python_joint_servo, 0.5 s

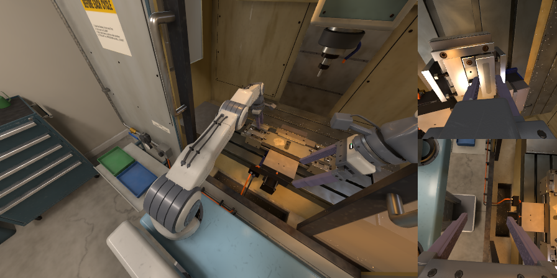R joints -8 -8 126 27 64 87, 533 -49 267, -3 41 -91, 100 -2 -4, 80. L joints 4 77 26 18 68 79, 946 163 42, 20 -27 -94, 98 0 20, 32. Torso joints 840. Camera 226 46 603, 56 40 -72, 57 -82 0
right.servo_j([-0.137, -0.147, 2.195, 0.478, 1.110, 1.517])
right.gripper.move(0.080)
left.servo_j([0.071, 1.342, 0.450, 0.313, 1.182, 1.380])
left.gripper.move(0.032)
torso.move(0.840)

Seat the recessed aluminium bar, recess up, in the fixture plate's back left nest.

left.servo_j([0.073, 1.355, 0.473, 0.327, 1.146, 1.362])
left.gripper.move(0.001)
